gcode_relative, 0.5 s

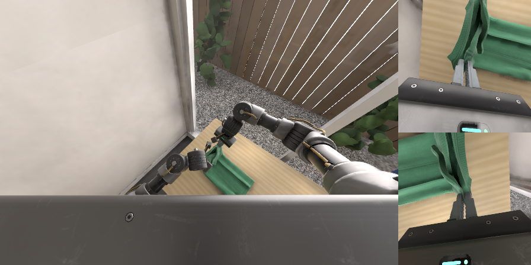R 472 -123 142, 3 15 -99, 71 70 13, 6. L 369 -23 139, 31 -15 -94, -68 -72 -12, 6. Base. Head 0 58. Camera 119 0 838, 53 0 -85, 0 -100 0

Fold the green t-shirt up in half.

T1 G91 G1 X-28.7 Y-28.7 Z11.9 A1.8 B-1.4 C-0.1 S4.6
T2 G91 G1 X-29.4 Y-28.6 Z9.9 A0.2 B-4.8 C0.4 S5.6
